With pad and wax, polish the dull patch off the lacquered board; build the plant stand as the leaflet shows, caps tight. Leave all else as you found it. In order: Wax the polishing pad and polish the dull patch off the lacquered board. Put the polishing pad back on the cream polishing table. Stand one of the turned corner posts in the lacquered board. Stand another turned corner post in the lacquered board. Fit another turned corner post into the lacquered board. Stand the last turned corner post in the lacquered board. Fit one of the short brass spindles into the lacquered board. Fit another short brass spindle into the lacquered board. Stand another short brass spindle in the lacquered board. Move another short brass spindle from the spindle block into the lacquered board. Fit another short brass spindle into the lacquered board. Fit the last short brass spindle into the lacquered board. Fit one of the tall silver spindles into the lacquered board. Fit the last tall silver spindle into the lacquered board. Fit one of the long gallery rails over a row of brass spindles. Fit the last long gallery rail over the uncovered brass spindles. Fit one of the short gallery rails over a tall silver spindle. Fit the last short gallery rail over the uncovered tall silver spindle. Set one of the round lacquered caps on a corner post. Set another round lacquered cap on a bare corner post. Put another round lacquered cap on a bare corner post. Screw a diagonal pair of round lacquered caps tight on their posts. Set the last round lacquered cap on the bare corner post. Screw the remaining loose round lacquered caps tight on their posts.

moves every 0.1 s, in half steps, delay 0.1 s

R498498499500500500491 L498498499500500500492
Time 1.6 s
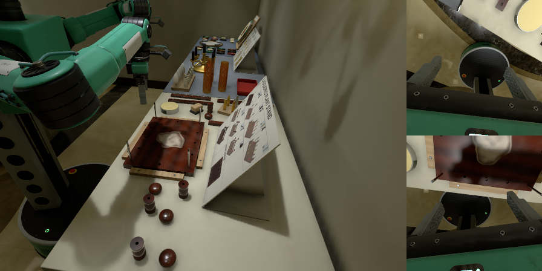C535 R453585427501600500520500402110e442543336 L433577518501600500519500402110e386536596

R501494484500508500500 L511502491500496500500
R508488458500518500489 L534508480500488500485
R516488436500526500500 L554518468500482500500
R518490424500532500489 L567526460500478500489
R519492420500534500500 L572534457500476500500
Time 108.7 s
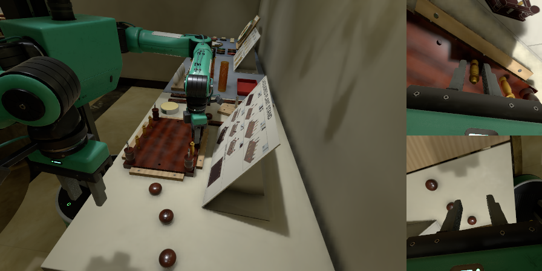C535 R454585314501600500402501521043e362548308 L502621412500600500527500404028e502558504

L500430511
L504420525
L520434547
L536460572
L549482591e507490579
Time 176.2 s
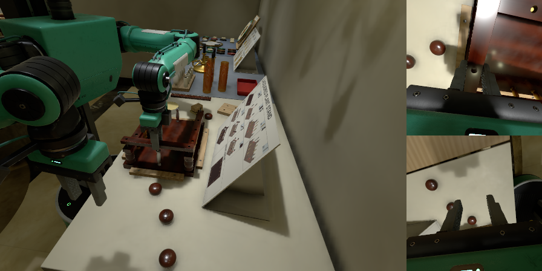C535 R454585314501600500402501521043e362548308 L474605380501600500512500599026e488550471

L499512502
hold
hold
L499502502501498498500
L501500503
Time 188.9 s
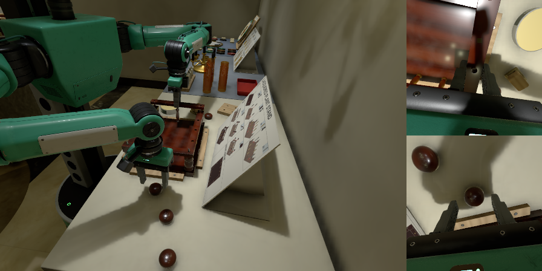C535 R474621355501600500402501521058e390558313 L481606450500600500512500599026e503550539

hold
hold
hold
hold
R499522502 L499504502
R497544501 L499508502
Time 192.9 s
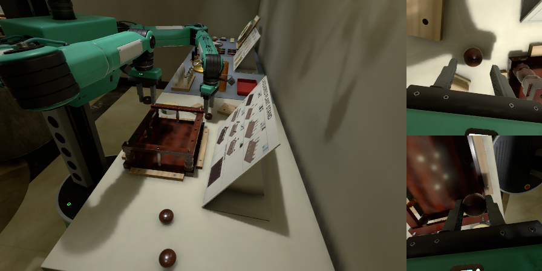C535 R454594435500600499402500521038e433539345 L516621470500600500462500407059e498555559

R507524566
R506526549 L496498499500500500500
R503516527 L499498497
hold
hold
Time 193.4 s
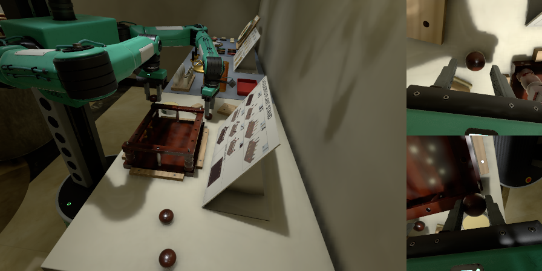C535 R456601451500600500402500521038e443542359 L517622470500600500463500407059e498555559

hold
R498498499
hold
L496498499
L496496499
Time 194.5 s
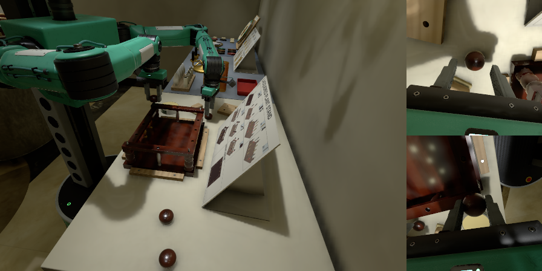C535 R456601451500600500402501521038e443542359 L516622470500600500463500407059e498555559

R498510499
R496510499
R496510499
hold
hold
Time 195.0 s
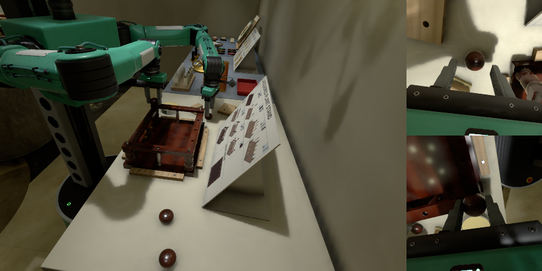C535 R456604451500600500402500521038e443543359 L516622470500600500463500407059e498555559

hold
R498502499
R498506499500506500500
R496504499500544500500
R496504499500584500500
R496504499500602500500
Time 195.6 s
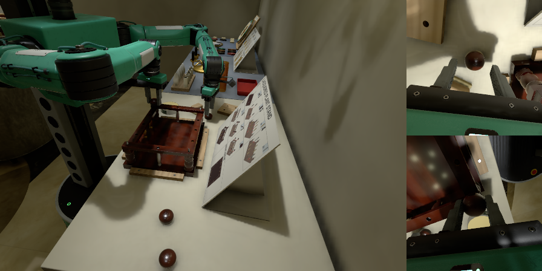C535 R456605451501600500410501543038e444543359 L516622470500600500463500407059e498555559

R496504499500600500515 L499502497
R496504499499564502500 L497522497
R498504499500524500500 L496542499
L498538499
R496498499500500500500 L498522499501500498460
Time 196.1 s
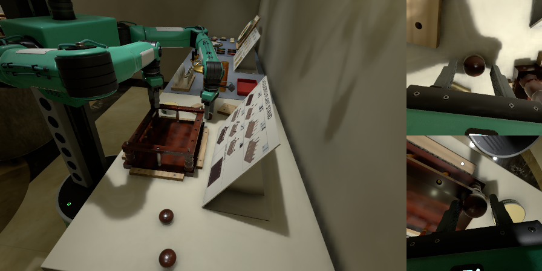C535 R456606451501600500447500585053e443541360 L516628470500600500463500407059e498557559

R496496499 L498508499501500498460
L496502499500500500460
L498498499500500500490
R498494499 L498498499500500500490
R498470499 L498498499500500500490
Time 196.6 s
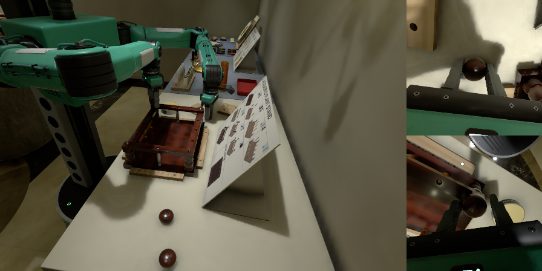C535 R456605451500600500447500585053e443541360 L516630470501600500463500407039e498559558

R498448493
R507454462500494500500
R516474429500488500503
R520490407500486500500
R520498399500484500500e442508423 L497494497500498500500
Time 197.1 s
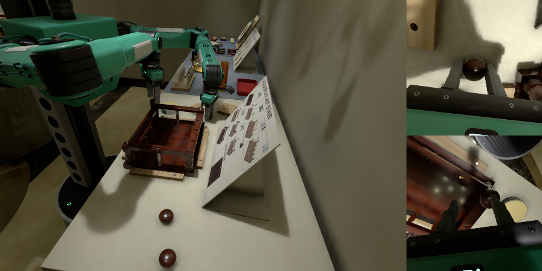C535 R459596441500600500442500582056e438538353 L516630470501600500463500407039e498559558

R523504398500484500500 L497472497500492500500
R524504400500484500500 L495446496500484500500
R522506400498486499500 L490432486500464500500
R523508398499486497503 L485428476500442500500
R522508400501486498500 L485434471500430500500e508466471
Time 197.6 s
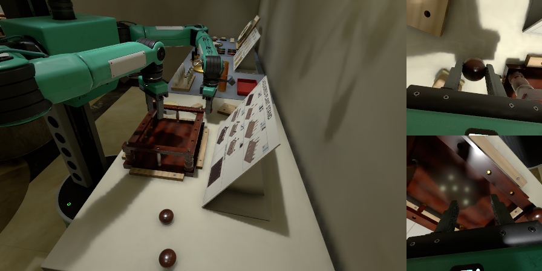C535 R465598413500600500431500572056e422541333 L515619467500600500483500401039e498555558

R522510400500486500500 L483444469500426500500
R524510400498484499500 L483452469500424500500
R523510402498486499500 L483458469500424500500
R523512402498486499500e458512475 L483464469500424500500
R522514400498486499500e459508477 L482466466500424500500
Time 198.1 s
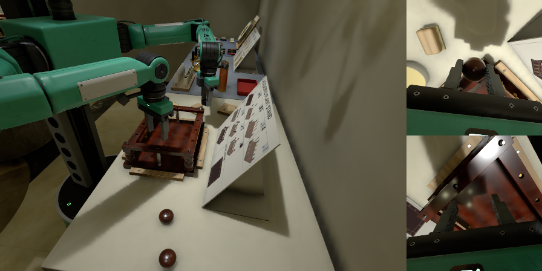C535 R472601386500600500422500562059e406547321 L511605459501600500551500414039e500548551

R521516402500488500500e464510481 L481468464500426500500
R523518402500488500500 L479474463500428500500
R523520404498488499500 L481492464498444499500
R523520404498488499500 L481510468498464499500
R523524404498490499500 L489512482500482500500
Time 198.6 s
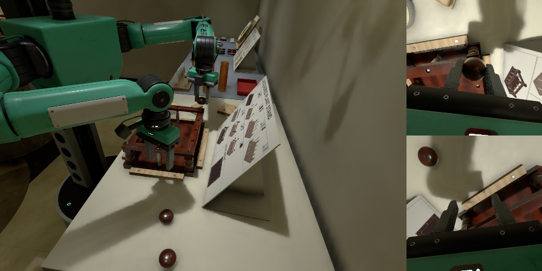C535 R479606359500600500415500552059e396550316 L507600449501600500591499459039e501544542

R523530409499492497500 L496504494500494500500
R521534416499494497500
R517538426500496500500
R513542445
R508544465
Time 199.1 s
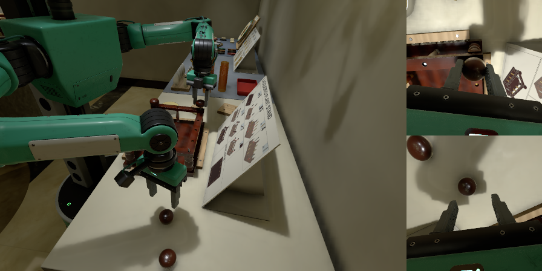C535 R485615335500600501412500547059e393555315 L506602447501600500593499464039e502544539

R503528484
hold
R499496502498500499500
hold
L499498502
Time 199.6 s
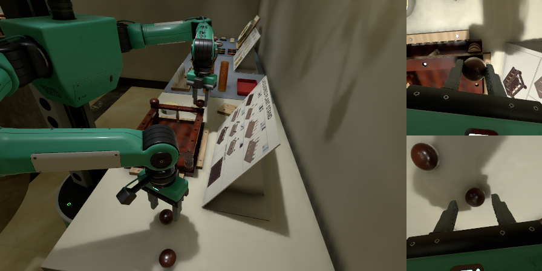C535 R485621332500600500412500547059e393557315 L506602447501600500593499464039e502544539

hold
R499498504
L501498504
R499498504
hold
hold
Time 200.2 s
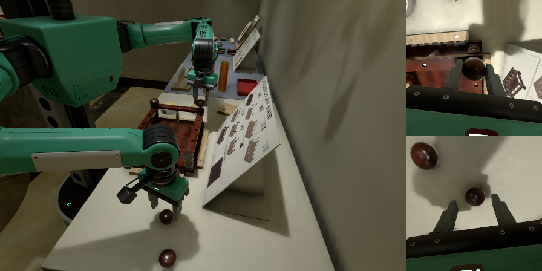C535 R486621332500600500412500547059e394557315 L506602447501600500593499464039e502544539

hold
R497522503e508502503
R497542503
R499538504
R499524502500500500460
R499508502500500500460
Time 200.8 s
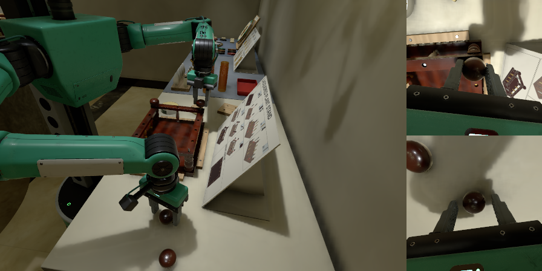C535 R485627333500600500412500547059e394559315 L506602447501600500593499464039e502544539

R497500501500500500460
R497498503500500500461
R496494505500496500500
R488476515498476499500
R480458527499452497500
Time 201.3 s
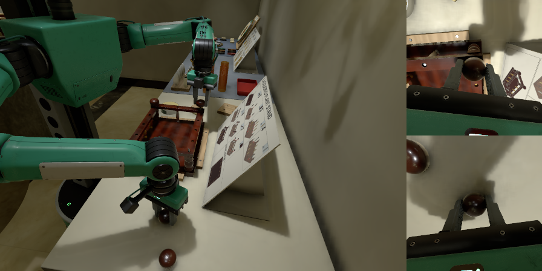C535 R485629333500600500411500546038e394559315 L506602447501600500593499464039e502544539

R472454539501432498500
R465458547502422501500
R462462548499418502500
R464464549499416502500
R463464551500416500500e491484497 Le501502498
